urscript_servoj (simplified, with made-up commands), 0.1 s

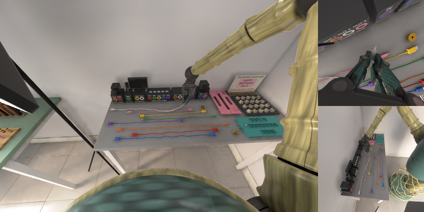R joints 135 20 16 105 -44 -40 75, 741 -241 84, 2 -2 -100, -66 -75 0, 11. Torso joints 593. Base. Camera 132 -4 644, 71 -3 -71, -5 -100 0
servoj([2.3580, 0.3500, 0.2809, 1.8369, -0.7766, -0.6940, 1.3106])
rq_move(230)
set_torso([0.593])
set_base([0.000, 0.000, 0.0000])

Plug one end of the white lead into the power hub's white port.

servoj([2.3441, 0.3825, 0.3223, 1.8383, -0.8363, -0.7160, 1.1241])
rq_move(255)
